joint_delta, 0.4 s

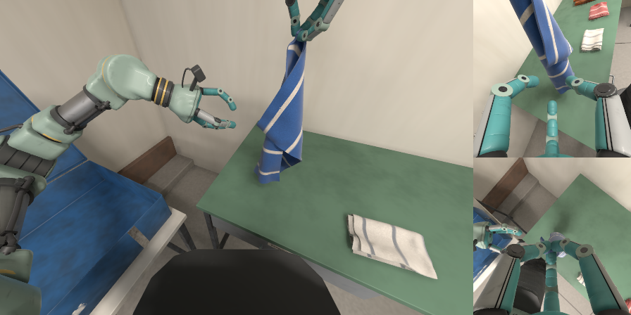R joints 139 29 -93 77 -103 112 -59, 523 -131 1349, 46 20 -87, -17 -94 -31, 0, tips 0 -9 144, 7 1 143, -7 2 143. L joints 87 42 -61 109 -91 66 -115, 502 25 1164, 19 -85 -49, -97 -25 6, 50, tips 0 33 147, 28 -16 147, -28 -16 147. Torso joints 334. Base. Head 0 42. Camera 110 1 1375, 74 0 -67, 0 -100 0

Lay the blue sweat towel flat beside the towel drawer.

R500500500500500500500533t500525481i468484470m531483471 L489423498353575554303500i500500500m500500500 B500500500
